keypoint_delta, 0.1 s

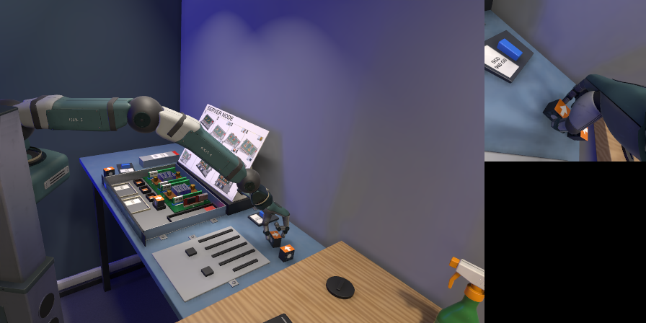R 174 661 915, 6 99 -15, 94 0 33, 24, tips 15 20 124, 15 74 126, 6 43 74. Base. Camera 1548, 4 40 92, 100 -9 0

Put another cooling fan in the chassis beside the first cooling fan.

R500500500509500502492500497t500506500i500494500m500500500 B500500500
